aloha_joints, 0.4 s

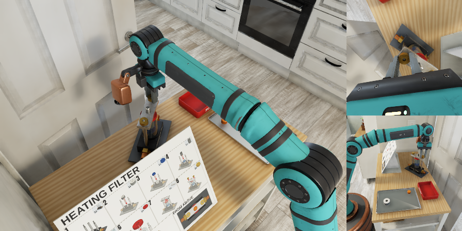R joints -19 21 63 0 95 -82, 820 258 191, 0 0 -100, -98 -19 0, 27. Camera 154 507 893, 59 -30 -75, -45 -89 0
[-0.329, 0.369, 1.099, -0.002, 1.666, -1.431, 0.25]

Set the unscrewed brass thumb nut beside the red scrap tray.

[-0.327, 0.375, 1.084, 0.003, 1.683, -2.474, 0.00]
